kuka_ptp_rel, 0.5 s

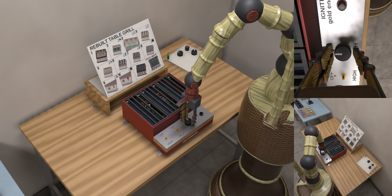R joints -46 11 46 101 0 22 142, 343 328 104, 0 0 -100, -99 10 0, 48. Torso joints 293. Base. Camera -339 1401 1503, 48 -53 -70, -74 -67 0

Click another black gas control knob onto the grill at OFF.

PTP_REL {A1 2.95, A2 -8.34, A3 -4.70, A4 4.36, A5 0.06, A6 8.77, A7 -2.99}
GRIP(52.6)
